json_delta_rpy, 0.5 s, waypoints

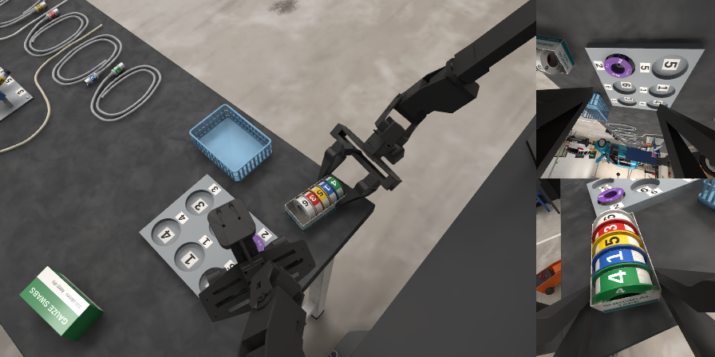R 375 -120 818, 17 78 -60, 98 -20 1, 52. L 372 95 910, 57 -22 -79, 34 94 -1, 66. Camera 182 192 1512, 38 -32 -87, -73 -68 -7

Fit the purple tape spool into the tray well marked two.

{"right": {"position": {"x": -0.2, "y": -0.1, "z": 0.0}, "rotation": {"roll": -0.1, "pitch": 0.0, "yaw": 0.0}, "grip": 0.73}, "left": {"position": {"x": -24.5, "y": 28.4, "z": 20.9}, "rotation": {"roll": -1.4, "pitch": -4.1, "yaw": -0.7}}}
